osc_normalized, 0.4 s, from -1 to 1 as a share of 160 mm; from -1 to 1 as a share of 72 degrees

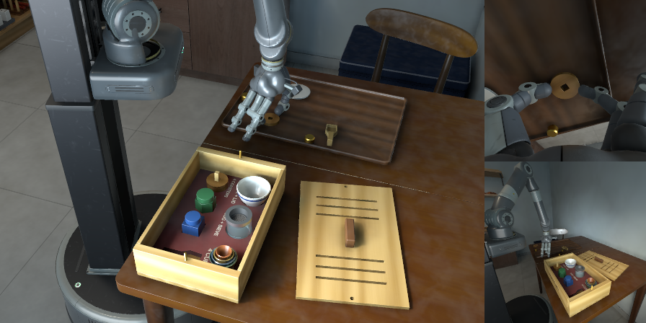R 413 72 14, 0 0 -100, -71 -71 0, 45, tips 0 -36 157, 30 125 157, 0 33 160, -30 124 158. Base. Camera 357 -1231 936, -1 77 -64, 100 2 1

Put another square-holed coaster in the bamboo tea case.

[0.000, 0.000, -0.004, 0.000, 0.000, 0.000, 0.60, 0.000, 0.001, 0.009, 0.000, -0.047, 0.041, 0.000, -0.025, -0.012, 0.000, -0.032, 0.025, 0.000, 0.000, 0.000]
